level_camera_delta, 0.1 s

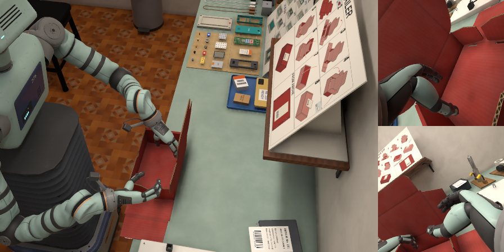R -120 982 626, 51 18 84, 85 0 -52, 43, tips 13 12 104, 18 67 105, 4 67 105. L -79 1077 805, 5 100 5, -82 1 57, 66, tips 12 0 105, 17 -78 106, 4 -79 105. Base. Camera 1935, 0 76 64, 100 1 0

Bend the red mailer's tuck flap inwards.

R497476491493492499512t500494500i500506500m500506500 L496502497497498501501t500501500i500500500m500500501
